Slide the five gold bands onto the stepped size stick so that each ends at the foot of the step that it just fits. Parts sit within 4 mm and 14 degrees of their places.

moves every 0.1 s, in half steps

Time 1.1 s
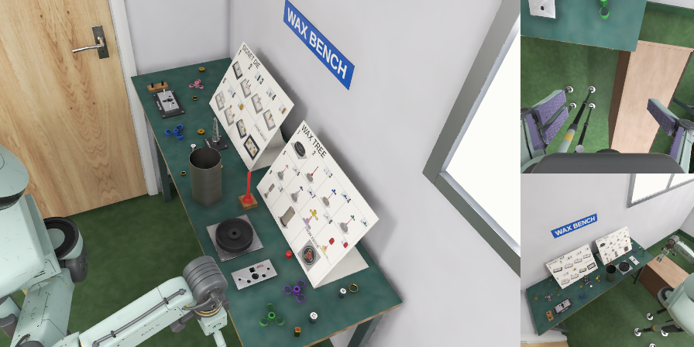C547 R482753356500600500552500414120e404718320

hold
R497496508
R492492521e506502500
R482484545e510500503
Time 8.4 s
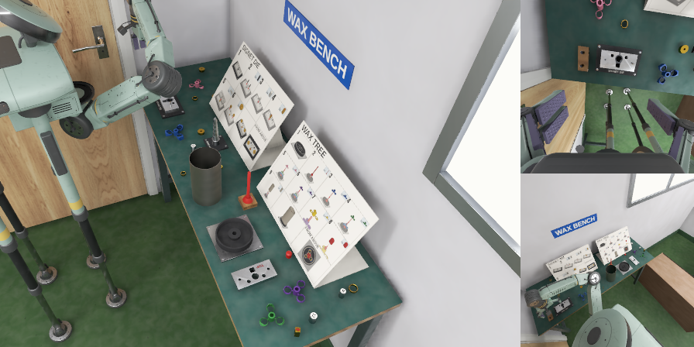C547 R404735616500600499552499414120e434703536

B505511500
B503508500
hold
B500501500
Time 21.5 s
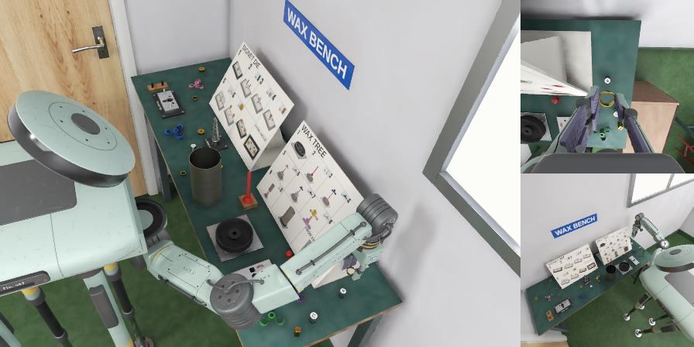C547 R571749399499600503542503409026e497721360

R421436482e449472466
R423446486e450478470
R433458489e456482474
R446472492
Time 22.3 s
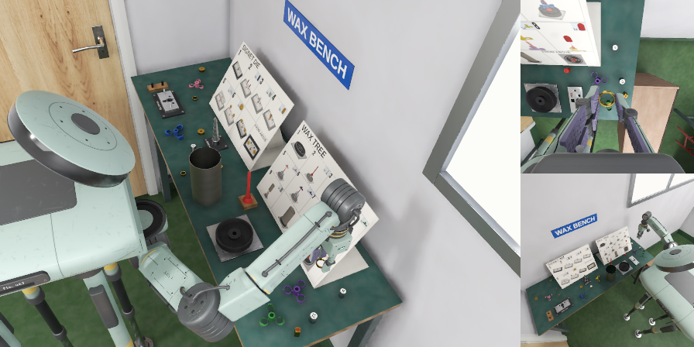C547 R550734395498600503542504409026e483715351

R500500500
hold
hold
B500502500
B500504501
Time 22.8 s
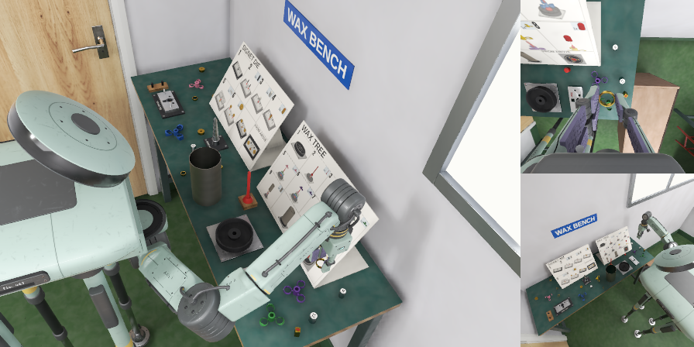C547 R550734395498600503542504409026e483715351

B499508501
B499511501
B498514501
B498517502
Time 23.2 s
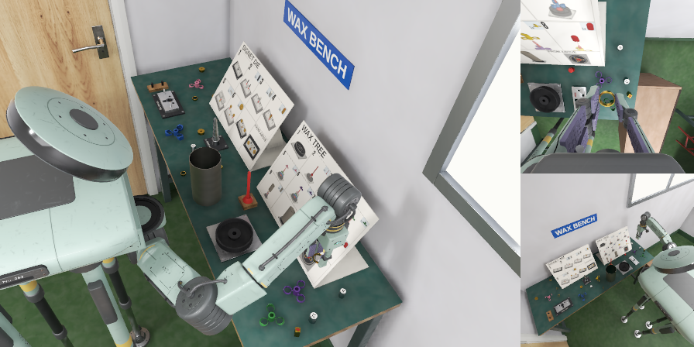C547 R548734400498600503542504409026e481715355

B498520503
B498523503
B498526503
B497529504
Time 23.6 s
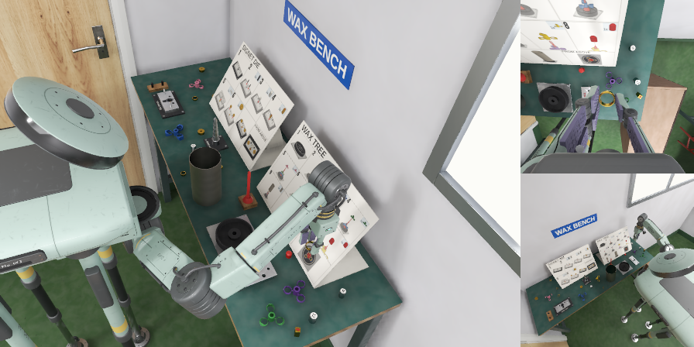C547 R544734408498600503543504410026e477715365

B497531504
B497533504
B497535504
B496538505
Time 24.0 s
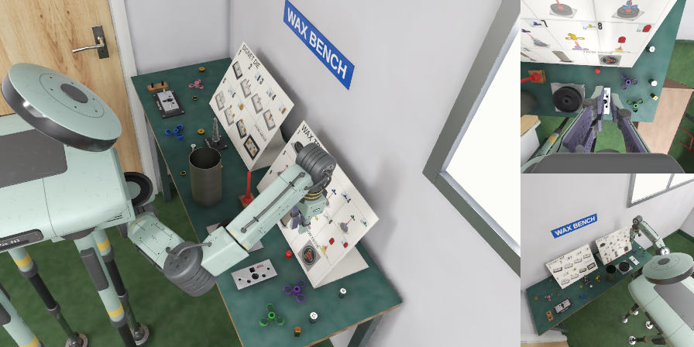C547 R538734422498600503544504410011e471715378

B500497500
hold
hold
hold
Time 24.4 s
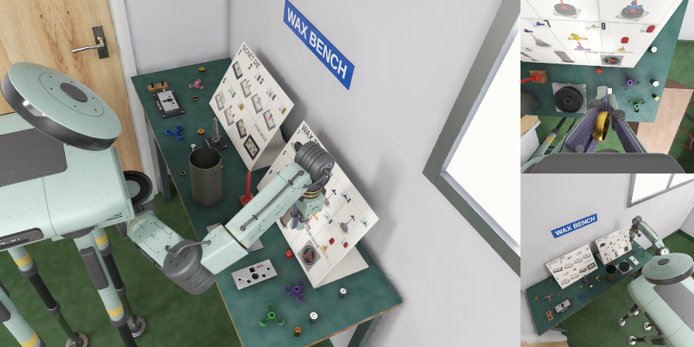C547 R539735421498600504544505410000e472715377

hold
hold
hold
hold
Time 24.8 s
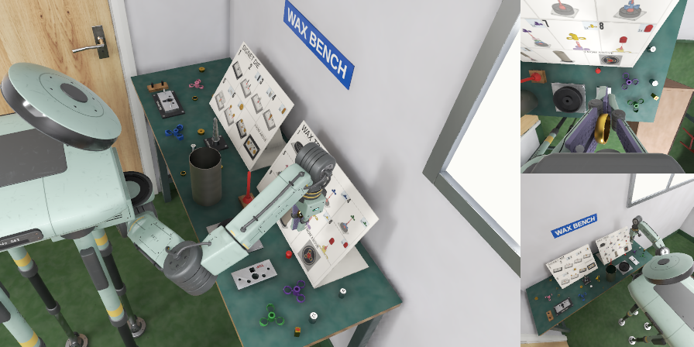C547 R538734423498600503544504410000e472715377

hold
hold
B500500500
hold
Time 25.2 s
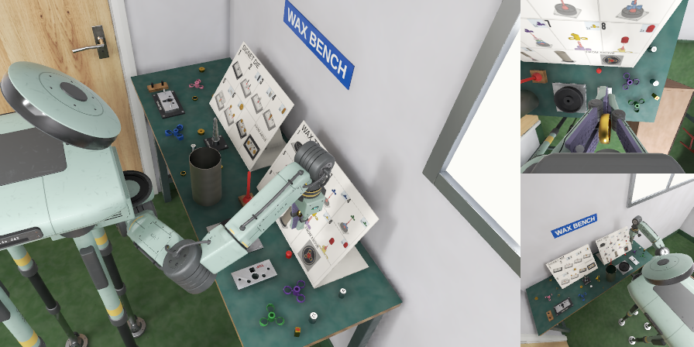C547 R537734423498600503544504410000e472715378

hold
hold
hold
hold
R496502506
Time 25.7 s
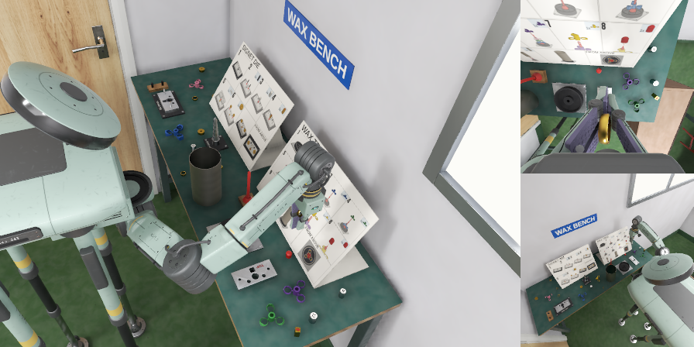C547 R537734423498600503544504410000e472715378

R491508515
R485516531
R478522544
R471532556e502506498
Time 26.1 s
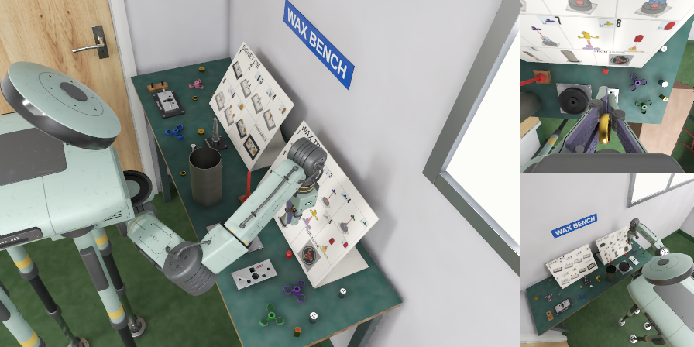C547 R534738431498600503544503410000e472716377

R467542562500500500500e502506498
R469548560e504510498
R469556560500500500500
R472560554
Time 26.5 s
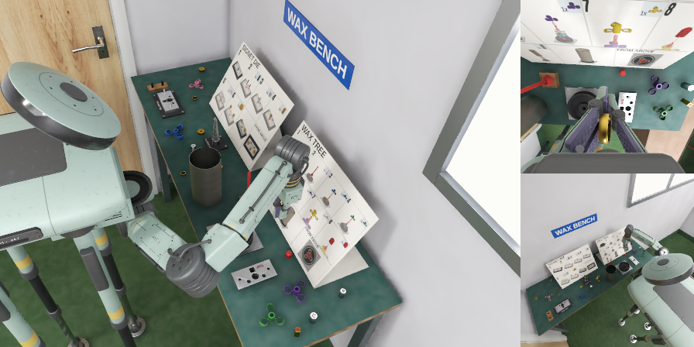C547 R527749444499600502544502410000e473718377

R476564550498500498500
R478568544e514518501
R481574541e512518501
R485576531500500500500
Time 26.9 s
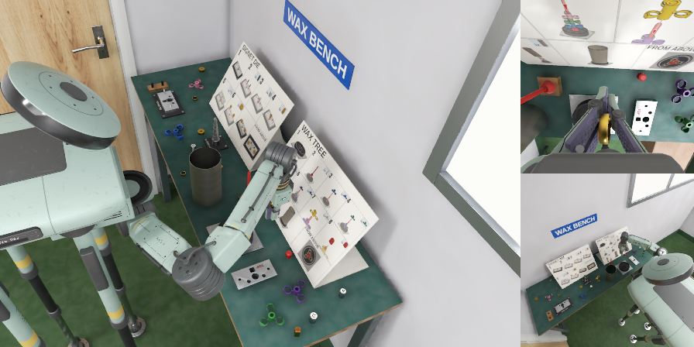C547 R522764453500600501544501410000e476722377

R488580527
R490574519
R493568513500500500500e508526497
R497558508e506518498
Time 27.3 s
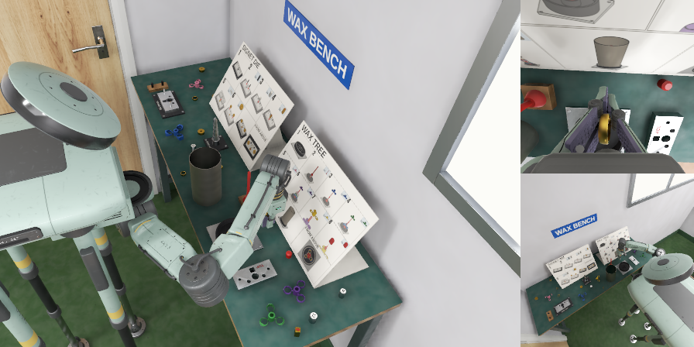C547 R521779456499600500544500410000e479728377

R498546504
R500528500
R500516500
R500508500
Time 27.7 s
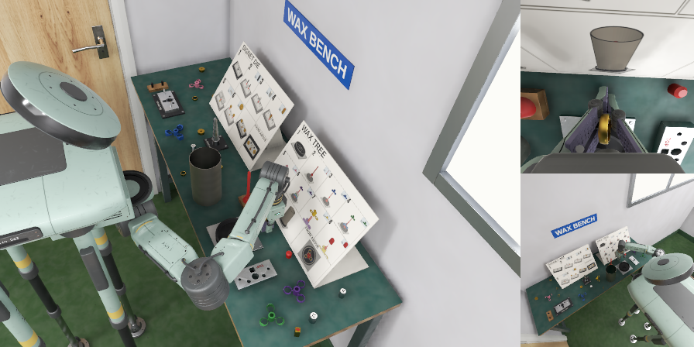C547 R521785457500600500544500410000e479731376

R500504500498500500510
R500500500500500500508
hold
hold
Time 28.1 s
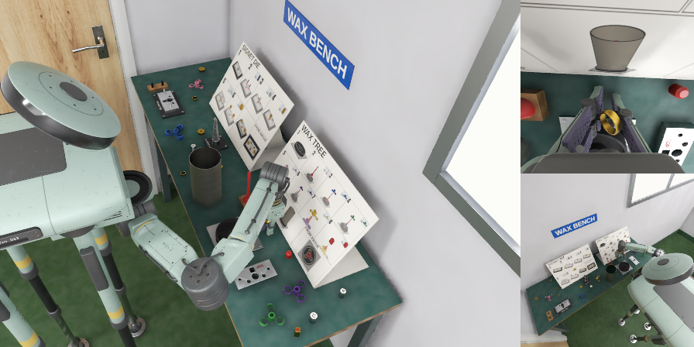C547 R521785457500600500544500410014e479732376

hold
hold
R500500500498500500524
hold
hold
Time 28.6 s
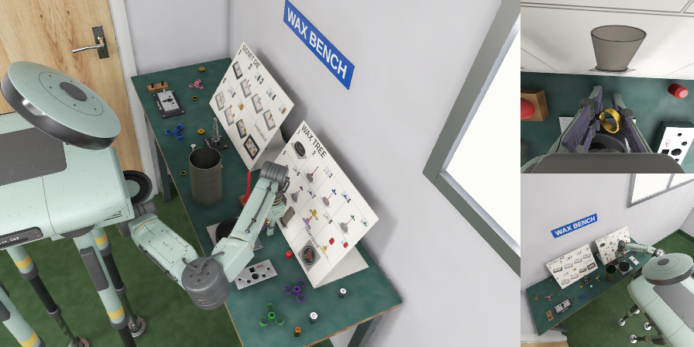C547 R521785457500600499544500410020e480731377

hold
hold
hold
hold
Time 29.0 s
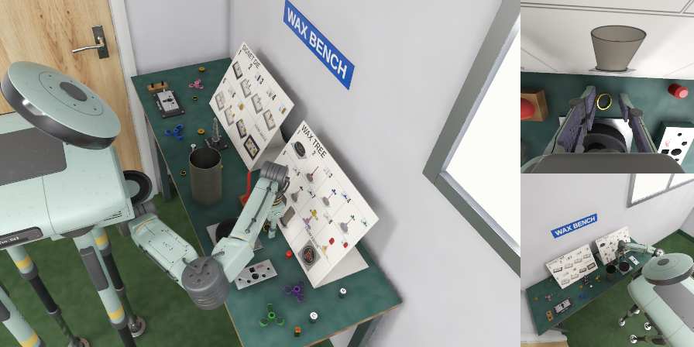C547 R521785457500600499544500410038e480731377

hold
R498500504
R496500506
R495500508
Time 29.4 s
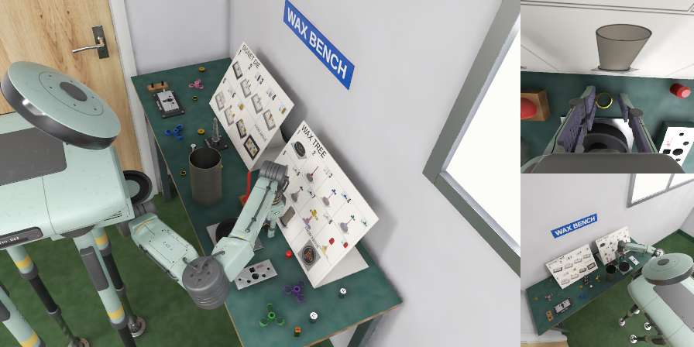C547 R520785457500600499544500410038e480731377

R497500508
hold
R500500502
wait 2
R498498502
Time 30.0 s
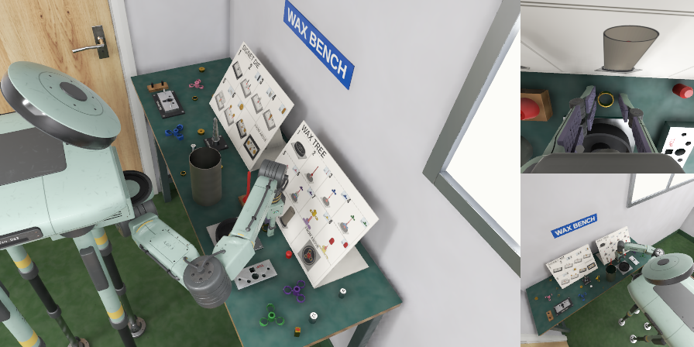C547 R520785458500600499544500410038e481731378

R498498502502500500462
R500500502
R500502500500500500500
R500502500
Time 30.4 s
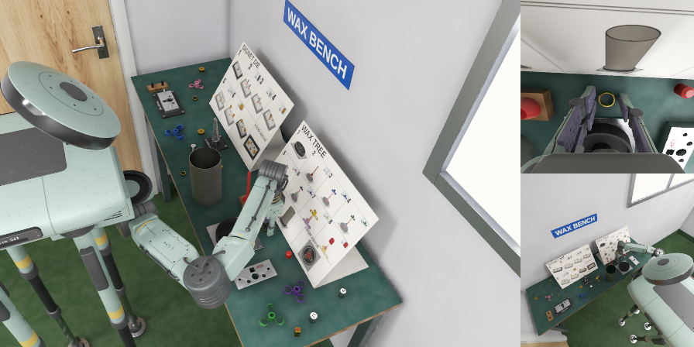C547 R519785459500600500544500410036e480731377

hold
hold
hold
hold
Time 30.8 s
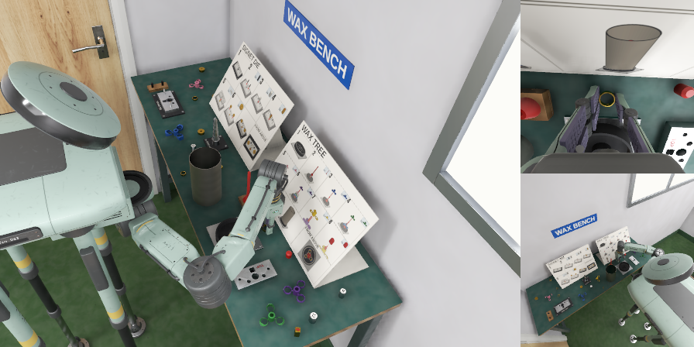C547 R519785459500600500544500410026e480731377

hold
R500486500
R502468504
R505442512e505468516
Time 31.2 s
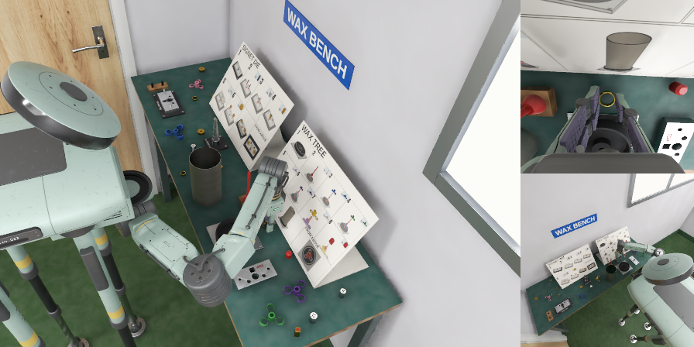C547 R520782459500600500544500410025e480730378

R510422527e512456529
R515412543e524450546
R517414560e533452559
R516420574e537452569
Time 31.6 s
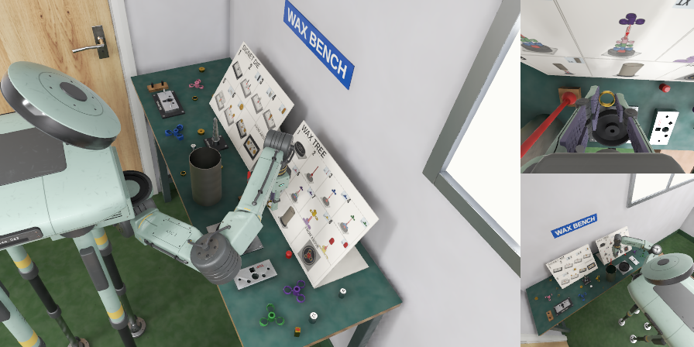C547 R522765467500600500544500410025e485720387

R513430583e538456577
R507440593e535458583
R498450596500502498500e529462583
R488456597e535482585
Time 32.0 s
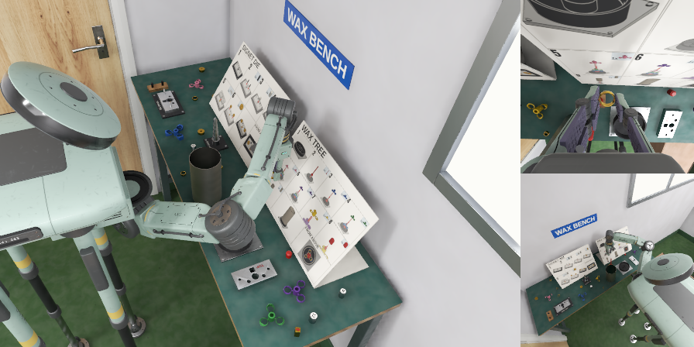C547 R523750489500600499543499410025e492711404

R478462599502502500500e539498585
R466470598
R456476597500502500500
R444482594e516492582
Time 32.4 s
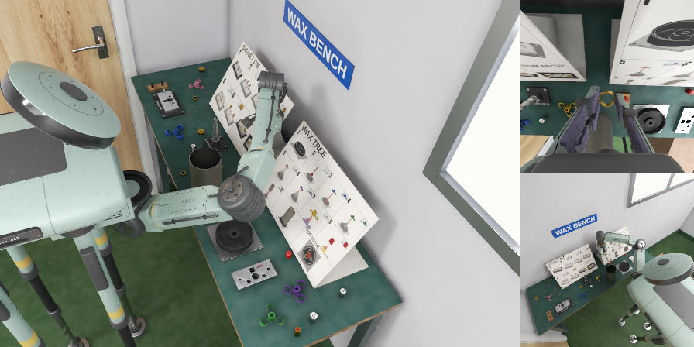C547 R516744509500600499542499409025e499709423

R439488589e518504580
R433494587502502500500
R427498582
R422502578e502500570
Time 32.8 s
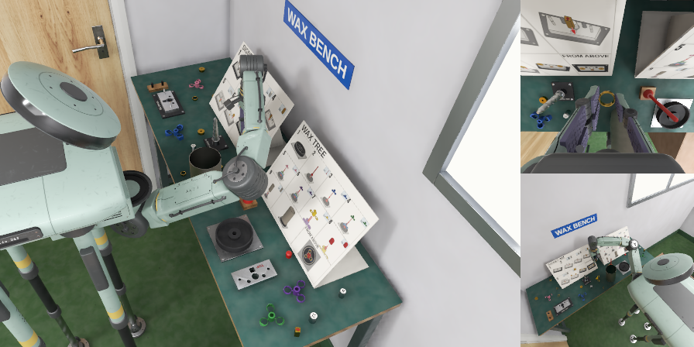C547 R503743525500600499541499409025e501708439

R420506576e506512579
R420510576502502500500
R420514574
R426518568
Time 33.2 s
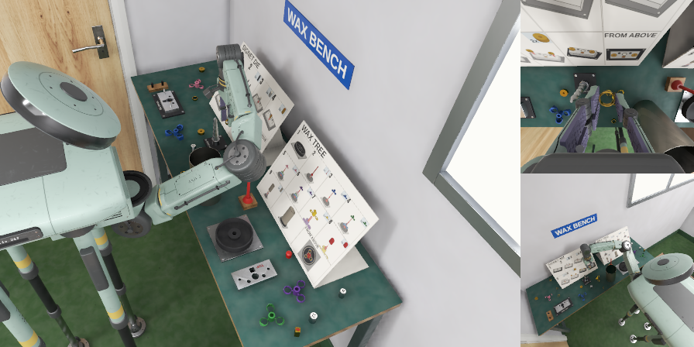C547 R484745543500600500540500408025e500709456

R434522567
R453520558
R466518547
R479512530e497518536
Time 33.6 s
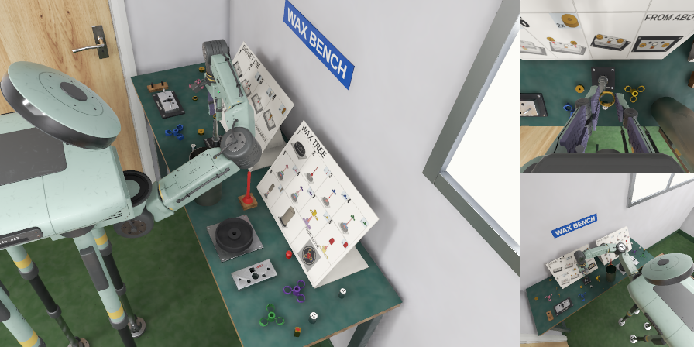C547 R474749554500600500540500408025e498710469

R488508519e502522526
R495504510e503514514
hold
hold
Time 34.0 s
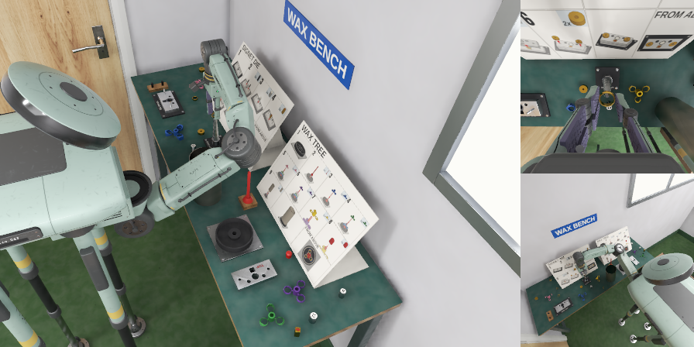C547 R473750556500600500540500408025e498713473

hold
R500508498
R498520498
R498532498
